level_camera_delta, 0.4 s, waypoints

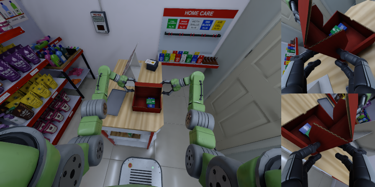R 174 602 518, -75 64 18, -35 -60 72, 40, tips 18 -27 147, 18 28 146, -18 28 147, -18 -27 147. L -52 602 540, 76 64 3, -48 60 -64, 40, tips 18 28 146, 18 -28 147, -18 -28 146, -18 28 147. Base. Head 5 52. Camera 1617, 0 79 62, 100 0 0

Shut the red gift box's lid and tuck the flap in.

R495512476533484510499t501500500i500500500m500500500r500500500 L501512475531516483499t500499500i500499500m500500500r500500500 B500500500
